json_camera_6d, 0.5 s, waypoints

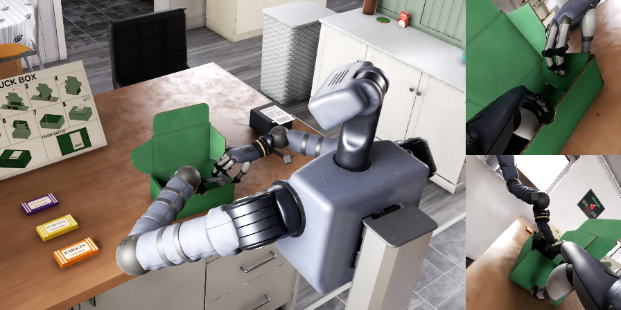R -23 80 1873, -55 80 25, -69 -26 -67, 55, tips 15 13 125, 23 83 125, 6 83 126, -10 41 65, -21 40 59. L -137 135 1843, -8 73 68, 11 68 -72, 15, tips 13 -32 124, 24 -62 125, 6 -62 125, -10 -40 66, -21 -39 59. Base. Camera 2129, 6 -82 -57
{"right": {"position": [-0.023, 0.080, 1.873], "rotation": [0.469, 0.545, -0.695, -0.693, -0.261, -0.672], "gripper": 0.055, "thumb": [0.015, 0.013, 0.125], "index": [0.023, 0.083, 0.125], "middle": [0.006, 0.083, 0.126], "ring": [-0.010, 0.041, 0.065], "little": [-0.021, 0.040, 0.059]}, "left": {"position": [-0.137, 0.135, 1.843], "rotation": [0.991, -0.018, 0.136, 0.111, 0.685, -0.720], "gripper": 0.015, "thumb": [0.013, -0.032, 0.124], "index": [0.024, -0.062, 0.125], "middle": [0.006, -0.062, 0.125], "ring": [-0.010, -0.040, 0.066], "little": [-0.021, -0.039, 0.059]}, "base": [0.000, 0.000, 0.000]}

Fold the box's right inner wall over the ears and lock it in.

{"right": {"position": [-0.023, 0.093, 1.884], "rotation": [0.480, 0.520, -0.706, -0.803, -0.063, -0.593], "gripper": 0.053, "thumb": [0.015, 0.013, 0.125], "index": [0.023, 0.081, 0.125], "middle": [0.006, 0.081, 0.125], "ring": [-0.011, 0.039, 0.068], "little": [-0.021, 0.039, 0.060]}, "left": {"position": [-0.138, 0.145, 1.851], "rotation": [0.991, -0.025, 0.132, 0.114, 0.680, -0.725], "gripper": 0.020, "thumb": [0.019, -0.027, 0.125], "index": [0.024, -0.062, 0.125], "middle": [0.006, -0.062, 0.126], "ring": [-0.010, -0.041, 0.065], "little": [-0.021, -0.039, 0.059]}, "base": [0.000, 0.000, 0.001]}
